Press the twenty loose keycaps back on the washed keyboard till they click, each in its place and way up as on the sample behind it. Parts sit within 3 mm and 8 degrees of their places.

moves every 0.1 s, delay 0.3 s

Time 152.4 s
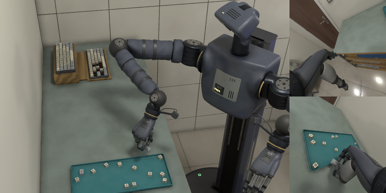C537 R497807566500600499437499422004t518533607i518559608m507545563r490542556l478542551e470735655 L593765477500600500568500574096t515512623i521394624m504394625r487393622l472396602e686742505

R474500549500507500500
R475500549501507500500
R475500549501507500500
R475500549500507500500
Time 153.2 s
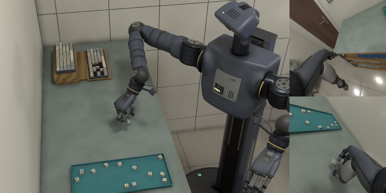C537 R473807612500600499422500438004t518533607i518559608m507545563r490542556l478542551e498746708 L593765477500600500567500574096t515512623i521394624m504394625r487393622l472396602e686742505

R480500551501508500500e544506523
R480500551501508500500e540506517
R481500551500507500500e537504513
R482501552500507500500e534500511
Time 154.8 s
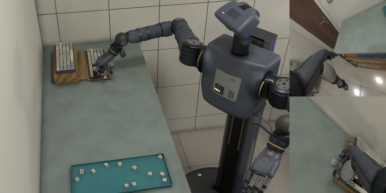C537 R444809701500600500403500475004t518533607i518559608m507545563r490542556l478542551e543752728 L593765477500600500567500574096t515512623i521394624m504394625r487393622l472396602e686742505

R497503510501501500500
hold
R500500501
hold
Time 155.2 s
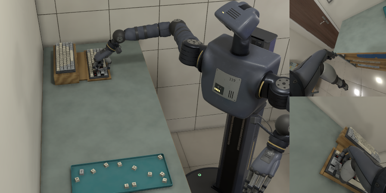C537 R440812715500600500402500481004t518533607i518559608m507545563r490542556l478542551e541753727 L593765477500600500567500574096t515512623i521394624m504394625r487393622l472396602e686742505

R500500500
hold
hold
R500501500
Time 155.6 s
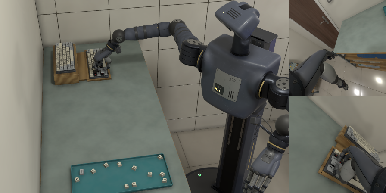C537 R440812715500600500402500481004t518533607i518559608m507545563r490542556l478542551e541753727 L593765477500600500567500574096t515512623i521394624m504394625r487393622l472396602e686742505

R500503500500499500500
R499505500
R499505500500499500500
R500505499
hold
R500501500
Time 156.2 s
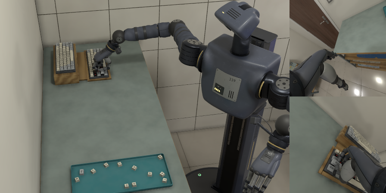C537 R439814715500600500402500480004t518533607i518559608m507545563r490542556l478542551e541754727 L593765477500600500567500574096t515512623i521394624m504394625r487393622l472396602e686742505

R500501500t499505497i501495497r500501500
Rt500502499i501498499
Rt500499500i500501500r500499500
Rt501497501i500502500r500499500
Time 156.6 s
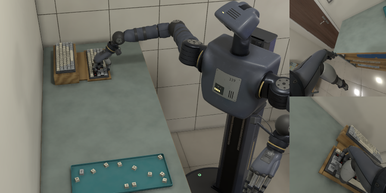C537 R439815715500600500402500480004t518533607i518559608m507545563r490542556l478542551e541754727 L593765477500600500567500574096t515512623i521394624m504394625r487393622l472396602e686742505

hold
Rt500499500i499503500m500499505r500500503l500499504
Rt499501499m500498507r500499504l500499503
Rm500498507r500499507l501498505
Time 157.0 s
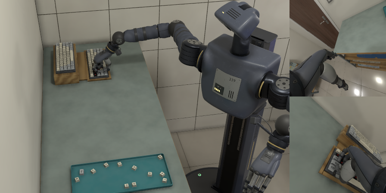C537 R439815715500600500402500480006t518531607i518560608m507545563r490542556l478542551e541754727 L593765477500600500567500574096t515512623i521394624m504394625r487393622l472396602e686742505

Rm500500506l500500503
Rr500500504l500501503
Rl500500502
R500498500m500500502r500500502
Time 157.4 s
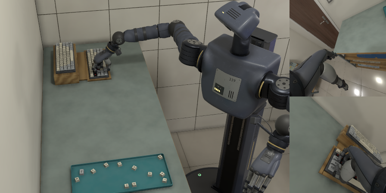C537 R439815715500600500402500480006t517531607i518563608m507542570r490541562l478540555e541754727 L593765477500600500567500574096t515512623i521394624m504394625r487393622l472396602e686742505

R500491498
R501484492500501500500l501500501
R502484475500504500500e501494501
R502488459500506500500t500499500i500501499
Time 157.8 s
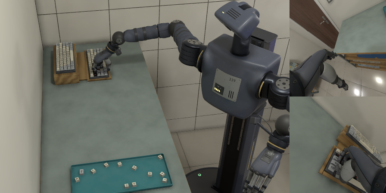C537 R439814715500600500402500480006t517531606i518563608m507543574r490541565l478540558e541753727 L593765477500600500567500574096t515512623i521394624m504394625r487393622l472396602e686742505

R502491449500506500500l500499501
R502494446500506500500
R502496445500507500500e482501497
R502498446499507500500e476505494
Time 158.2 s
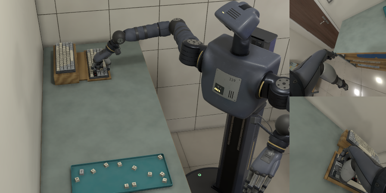C537 R440808699500600500401500487007t517531606i518563608m507543574r490541566l479540559e540750727 L593765477500600500567500574096t515512623i521394624m504394625r487393622l472396602e686742505

R502499445499507500500e471504492
R502500445500507500500e466502490
R503500445500507500500
R503500445500507500500
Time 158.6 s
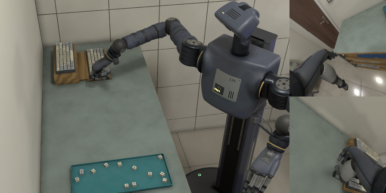C537 R441807675500600500400500497008t517531606i518564607m507543574r490541566l478539560e529751725 L593765477500600500567500574096t515512623i521394624m504394625r487393622l472396602e686742505

R503500445499507500500
R504500446499507500500
R506500446500507500500
R508500446500508500500
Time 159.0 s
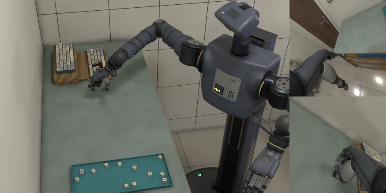C537 R442807653499600500400499506008t517531606i518564607m507543574r490541566l478539560e510749717 L593765477500600500567500574096t515512623i521394624m504394625r487393622l472396602e686742505

R512500447500508499500
R515500447500507499500
R518500448500507500500e463486445
R521500449500507500500e467485441
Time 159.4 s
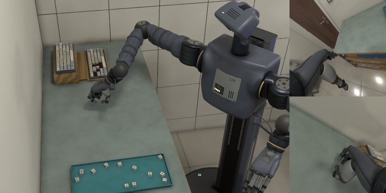C537 R445807629499600500402499518008t517531606i518564607m507543574r490541566l478539560e489743700 L593765477500600500567500574096t515512623i521394624m504394625r487393622l472396602e686742505

R523499451499507500500e474487440
R526500452499507500500e480491440
R529499454500507500500e485494439 Le500502500
R532499455500507499500e490496438
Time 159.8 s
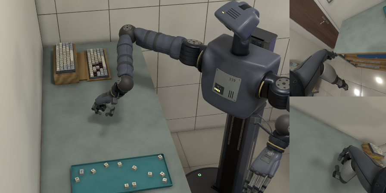C537 R454807607499600500404499528008t517531606i518564607m507543574r490541566l478539560e475737674 L593765477500600500567500574096t515512623i521394624m504394625r487393622l472396602e686741505

R535500457500507499500
R536500459500507500500
R537500460500507500500
R538500461500507500500e510496441
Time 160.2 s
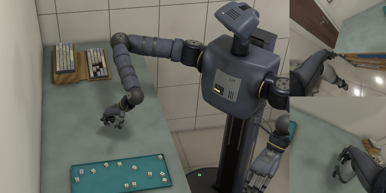C537 R467807586500600500408500538008t517531606i518564607m507543574r490541566l478539560e470735647 L593765477500600500567500574096t515512623i521394624m504394625r487393622l472396602e686741505

R538500461499507500500e516484440
R538499461499506500500e522482441
R538500461500506499500e526483445
R538502461500507499500e529492448
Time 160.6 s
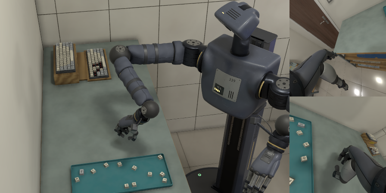C537 R483807569499600500412499548008t517531606i518564607m507543574r490541566l478539560e474733621 L592766477500600500567500574096t515512623i521394624m504394625r487393622l472396602e686741505

R537506461500507500500e533496450
R536511462500506500500e535502454
R534514464499506500500
R532515468499505500500
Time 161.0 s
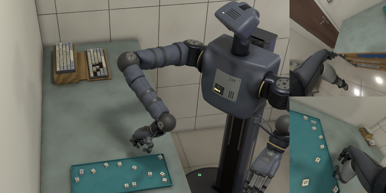C537 R502808549499600501419499558008t517531606i518564607m507543574r490541566l478539560e487729597 L593765477500600500567500574096t515512623i521394624m504394625r487393622l472396602e686741505

R524512477500504499500
R515509485
R506504493499501500500e506511494
R501501498e500505500
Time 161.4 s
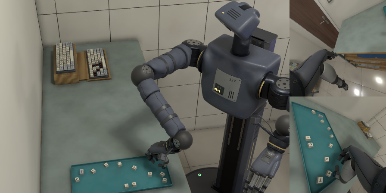C537 R515814536499600501423499564008t517531606i518564607m507543574r490541566l478539560e500736582 L593766477500600500567500574096t515512623i521394624m504394625r487393622l472396602e686741505

hold
hold
hold
R500504501
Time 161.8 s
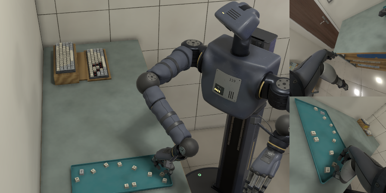C537 R517815533499600500424500566008t517531606i518564607m507543574r490541566l478539560e502738581 L593766477500600500567500574096t515512623i521394624m504394625r487393622l472396602e686742505

R500509502
R500510502
R500509501
R500507500
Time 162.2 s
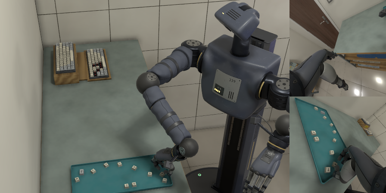C537 R517818534499600500424500565008t517531606i518564607m507543574r490541566l478539560e502739581 L593765477500600500567500574096t515512623i521394624m504394625r487393622l472396602e686742505

R500504500e499508501 Le500499500
hold
hold
hold
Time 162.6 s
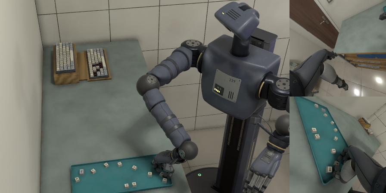C537 R517820534499600500424500565008t517531606i518564607m507543574r490541566l478539560e502742581 L593765477500600500567500574096t515512623i521394624m504394625r487393622l472396602e686742505

Rt500505500i500495500
hold
hold
Rt500499500i500499500
Rt501500499i501497499m500500499r500500499l501500499
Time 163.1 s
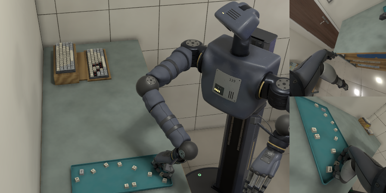C537 R517820534500600500424500565004t517533606i518561608m507543574r490541566l478539560e501742581 L593765477500600500567500574096t515512623i521394624m504394625r487393622l472396602e686742505

Rt501503497i501495497m500500497r500500497l501500498
Rt501505497i501495497l501500497
Rm500500497r500500497
Rt500506498i501494498m500500497r500500497l501500497
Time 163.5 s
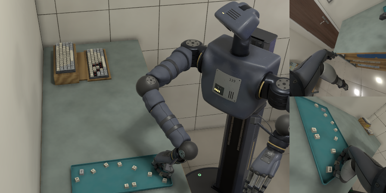C537 R517820534499600500424500565003t518533606i518560608m507543574r490541565l479539559e501742581 L593765477500600500567500574096t515512623i521394624m504394625r487393622l472396602e686742505

Rm500500497r500500497
Rm500500497r500500497l500500498
Rt500506497i501494497m500500497r500500497l500500498
hold
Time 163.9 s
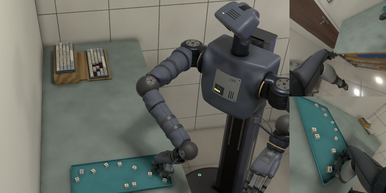C537 R517820534499600500424500565003t518533606i518559608m507543570r490540561l479539555e501742581 L593765477500600500567500574096t515512623i521394624m504394625r487393622l472396602e686742505

R499496501m500500497r500501498l500501498
R498487503
R492480511500501499500
R482479524500503499500m500501498r500501499l500501499
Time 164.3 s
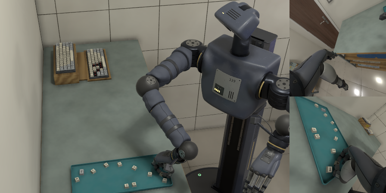C537 R517820534499600500424500565003t518533606i518559608m507543566r490540558l479539553e501742581 L593765477500600500567500574096t515512623i521394624m504394625r487393622l472396602e686742505

R474480534500504500500
R470483539500504500500e471481533
R468487541501505500500m500501500r499501499l500501500e475472535
R468492542501505500500e481467534
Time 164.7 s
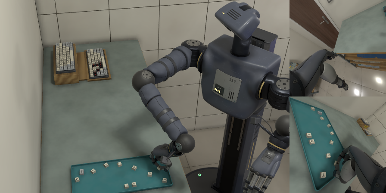C537 R510811543500600500427500568003t518533606i518559608m507544563r490542557l478541551e492736590 L593766477500600500567500574096t515512623i521394624m504394625r487393622l472396602e686742505

R468496542501505500500e482475536
R468498543500505500500e480488541
R467500543500505500500e480495544
R466501543501505500500e483497544
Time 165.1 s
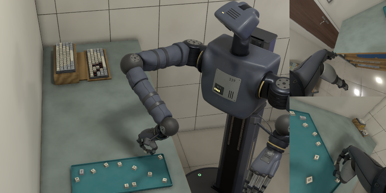C537 R498807559500600500431500572004t518533606i518559608m507545563r490542556l478542551e482724606 L593765477500600500567500574096t515512623i521394624m504394625r487393622l472396602e686741505

R467500543501505500500e484503548
R468499542500505500500
R469500543500504500500
R469500544501504501500
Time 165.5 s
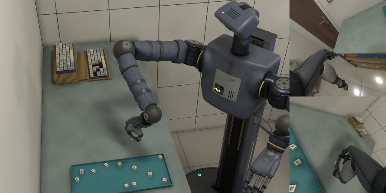C537 R483807578500600500437500577004t518533606i518559608m507545563r490542556l478542551e474723627 L592765477500600500568500574096t515512623i521394624m504394625r487393622l472396602e686741505

R470500545501505501500
R473500545500505500500e502503549
R475500547500505500500e505509552
R476500548500505501500e508518555
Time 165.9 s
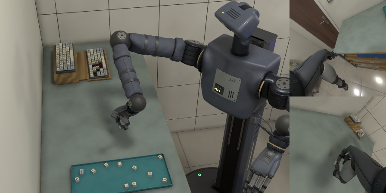C537 R470807598500600500442500582004t518533606i518559608m507545563r490542556l478542551e471725650 L593765477500600500567500574096t515512623i521394624m504394625r487393622l472396602e686741505

R477500549501505501500e512520555
R480500549501505500500e516523553
R482500550500505500500e520523549
R483500551500505501500e524520547
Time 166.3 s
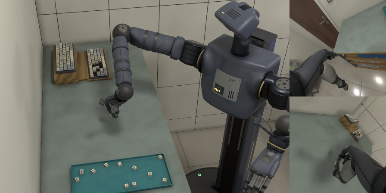C537 R457807621500600500449500586004t518533606i518559608m507545563r490542556l478542551e475731674 L593765477500600500567500574096t515512623i521394624m504394625r487393622l472396602e686742505

R485500551501505501500
R487500552501505500500
R489500552500505500500
R491500553500505501500
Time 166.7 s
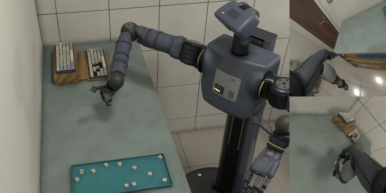C537 R450807641500600500455500589004t518533606i518559608m507545563r490542556l478542551e485741695 L593765477500600500567500574096t515512623i521394624m504394625r487393622l472396602e686741505

R493500553501505501500e532511529
R493500553501505500500e531508525
R493500552501505500500e530511521
R493500552500505501500
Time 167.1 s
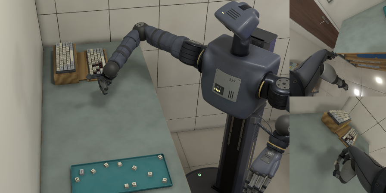C537 R446807664500600499462501592004t518533606i518559608m507545563r490542556l478542551e500748710 L593765477500600500567500574096t515512623i521394624m504394625r487393622l472396602e686741505

R493500553500505501500
R493501553501505500500
R493502552501505500500
R493505552500504500500
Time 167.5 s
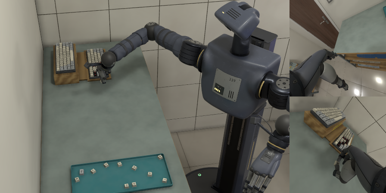C537 R442807691500600500470500595004t518533606i518559608m507545563r490542556l478542551e512752718 L593765477500600500567500574096t515512623i521394624m504394625r487393622l472396602e686741505

R494508551500504501500e515506506
R494509548500504501500
R495509539501504500500
R496507527501503500500
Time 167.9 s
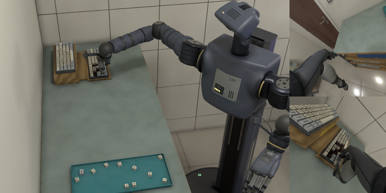C537 R440808711501600500476501597004t518533606i518559608m507545563r490542556l478542551e520754721 L593765477500600500567500574096t515512623i521394624m504394625r487393622l472396602e686741505

R498504515
R499501506
hold
hold
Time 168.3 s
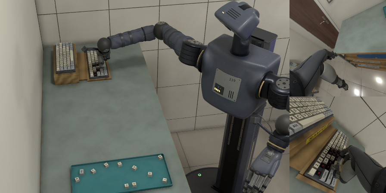C537 R438812726501600500480500598004t518533606i518559608m507545563r490542556l478542551e521754722 L593765477500600500567500574096t515512623i521394624m504394625r487393622l472396602e686741505

hold
hold
hold
R501502499500502501500
R501504499500504501500
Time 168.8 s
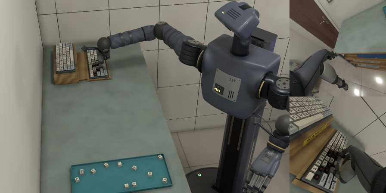C537 R438812727500600500480500598004t518533606i518559608m507545563r490542556l478542551e521754722 L593765477500600500567500574096t515512623i521394624m504394625r487393622l472396602e686741505

R500506499
R500507500
R500505500
R500504500
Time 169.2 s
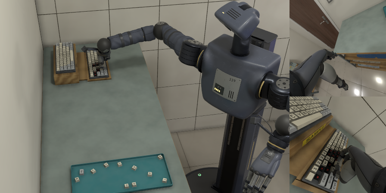C537 R438814727500600500484500599004t518533606i518559608m507545563r490542556l478542551e520754721 L593765477500600500567500574096t515512623i521394624m504394625r487393622l472396602e686741505

hold
Rt501504498i501495497
Rt500501499i500498499
Rt500499500i500501500
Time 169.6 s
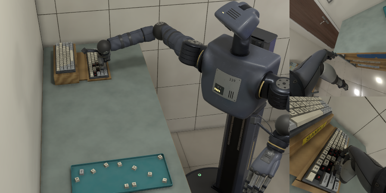C537 R438815727499600500484500599004t518533606i518559608m507545563r490542556l478542551e520754721 L593765477500600500567500574096t515512623i521394624m504394625r487393622l472396602e686741505

Rt500498500i500502500
hold
Ri500502500m500499504r500499502l501498502
hold
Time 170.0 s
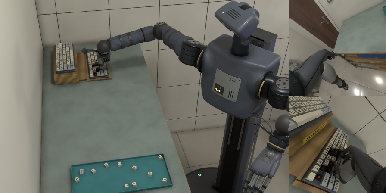C537 R438815727499600500484500599005t518532606i518560608m507545563r490542556l478542551e520754721 L593765477500600500567500574096t515512623i521394624m504394625r487393622l472396602e686741505

Rt500501500l500500502
Rr500500502l500500501
Rl500500501
hold
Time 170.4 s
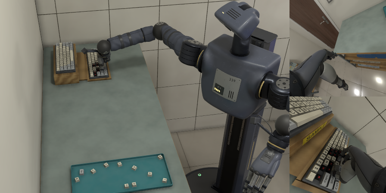C537 R438815727499600500484500599007t518531606i518562608m507544567r490541558l478540553e520754721 L593765477500600500567500574096t515512623i521394624m504394625r487393622l472396602e686741505

hold
R501492498
R502484492499498500500
R505483476499493500500m500500503r500500502l500500502
R508487460500489500500t499498500i499502500m500500505r500499504l501499503e505500502
